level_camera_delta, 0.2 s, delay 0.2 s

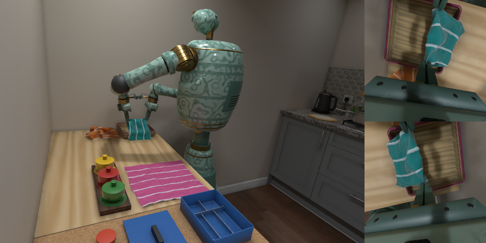R -200 422 1431, -24 97 1, -46 -12 88, 2. L -316 424 1364, 14 97 21, 49 12 -87, 3. Base. Camera 537, 3 28 96, 99 -10 0

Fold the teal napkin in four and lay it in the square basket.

R486522527507500504503 L487522527507499505502 B500500500
